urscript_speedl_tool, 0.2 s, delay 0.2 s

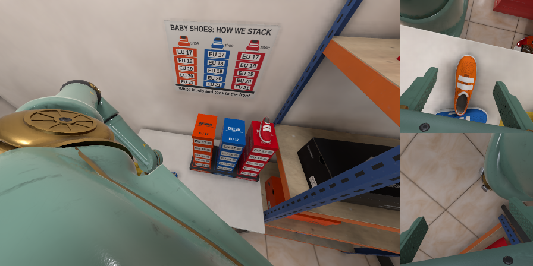R 233 946 -281, 0 100 0, -75 0 66, 110. L -197 660 194, -4 97 -24, -98 1 19, 76. Base. Head 41 50. Camera 1507, 0 77 64, 100 0 0

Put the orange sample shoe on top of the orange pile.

speedl(in_tool([0.000, 0.000, 0.000, 0.00, 0.00, 0.00]), a=5) # right
rq_move(0) # right
speedl(in_tool([0.001, 0.002, 0.003, 0.00, 0.00, 0.00]), a=5) # left
rq_move(80) # left
set_base([0.000, 0.000, 0.00])
set_head([0.00, 0.00])
